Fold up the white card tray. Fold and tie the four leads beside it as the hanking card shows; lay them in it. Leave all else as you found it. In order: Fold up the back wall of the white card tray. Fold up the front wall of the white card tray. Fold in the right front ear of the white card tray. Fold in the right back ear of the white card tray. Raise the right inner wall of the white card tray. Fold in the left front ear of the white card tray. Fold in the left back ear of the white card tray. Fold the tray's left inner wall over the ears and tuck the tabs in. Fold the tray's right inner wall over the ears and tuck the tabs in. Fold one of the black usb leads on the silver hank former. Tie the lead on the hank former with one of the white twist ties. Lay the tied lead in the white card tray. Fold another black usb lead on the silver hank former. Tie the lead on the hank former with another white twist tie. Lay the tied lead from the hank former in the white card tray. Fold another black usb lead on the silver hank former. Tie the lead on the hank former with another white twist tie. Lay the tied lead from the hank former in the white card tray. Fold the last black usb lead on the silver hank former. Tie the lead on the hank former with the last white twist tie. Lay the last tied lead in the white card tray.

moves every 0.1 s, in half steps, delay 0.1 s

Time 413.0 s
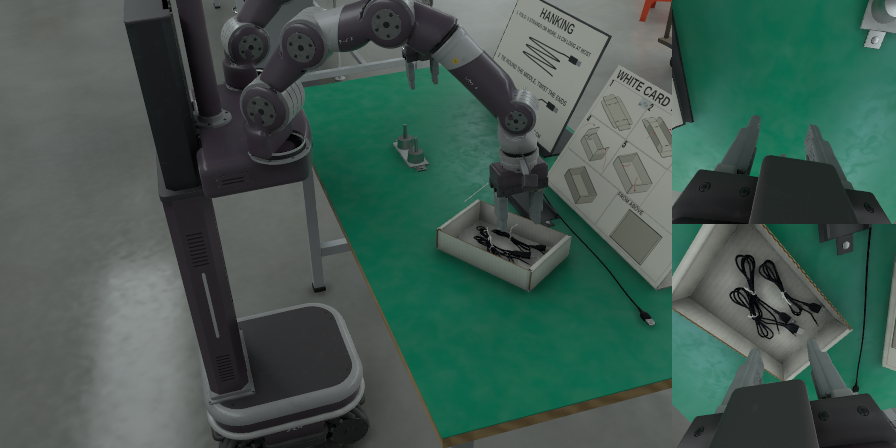C534 R576685517508600497598493518055e518586537 L548685690506600502402507480056e494583670

hold
hold
B501498500
B505492500
B511482500
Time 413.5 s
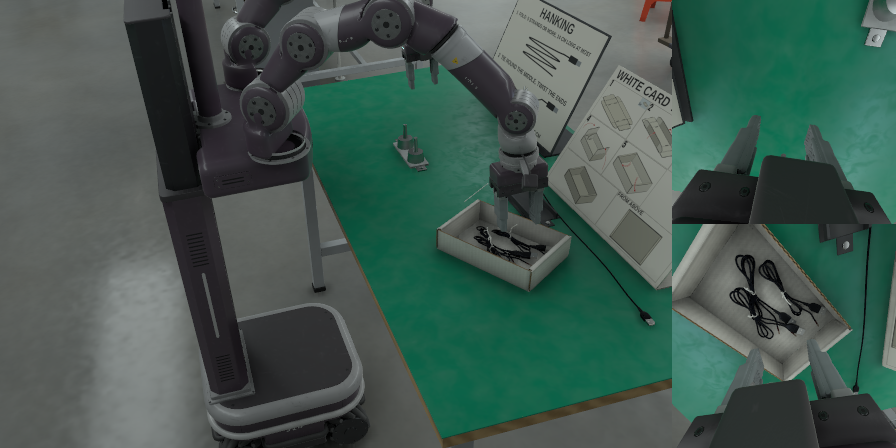C534 R577685517508600497598492518055e519586536 L548685690507600502402507480056e495583669

B518470500
B523460500
B528452500
B531446500
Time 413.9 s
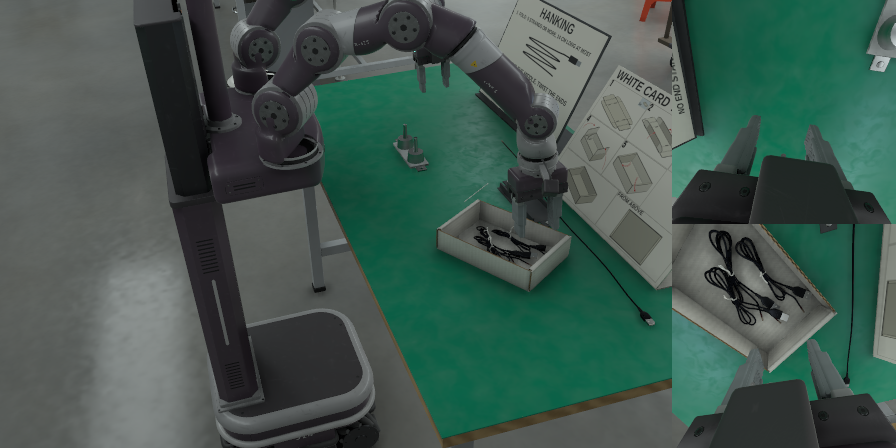C534 R588685506508600497598493518055e532587523 L560685679507600502402507480056e507583656

B533443499
B533443499
B532445500
B530449500
